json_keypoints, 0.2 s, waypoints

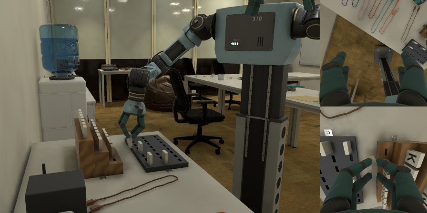R 480 -296 140, 15 -10 -98, 84 -51 18, 6, tips 19 -10 130, 19 13 131, -19 12 130, -19 -10 130. L 503 233 562, 0 0 -100, 0 -100 0, 112, tips 19 66 131, 19 -66 131, -19 -66 131, -19 66 131. Base. Camera 1219 461 468, -76 -62 -20, -64 77 1
{"right": {"points": [461.9, -284.6, 258.3, 469.0, -289.6, 137.9, 491.2, -303.0, 142.6], "thumb": [19.0, -9.9, 130.2], "index": [18.6, 12.7, 130.5], "middle": [-18.6, 12.3, 130.4], "ring": [-18.6, -10.5, 130.4]}, "left": {"points": [503.4, 232.7, 681.5, 503.2, 167.0, 561.5, 503.2, 298.7, 561.6], "thumb": [18.6, 66.1, 131.0], "index": [18.6, -66.1, 131.0], "middle": [-18.6, -66.1, 131.0], "ring": [-18.6, 66.1, 131.0]}, "base": [0.0, 0.0, 0.000]}

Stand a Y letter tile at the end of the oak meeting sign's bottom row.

{"right": {"points": [521.8, -309.4, 228.5, 530.7, -315.2, 108.5, 547.6, -325.4, 111.9], "thumb": [19.0, 4.0, 123.2], "index": [18.6, -9.9, 119.1], "middle": [-18.6, -9.3, 119.1], "ring": [-18.6, 10.4, 119.2]}, "left": {"points": [503.7, 232.7, 681.5, 503.5, 166.9, 561.5, 503.5, 298.6, 561.5]}, "base": [-0.4, 0.0, 0.000]}
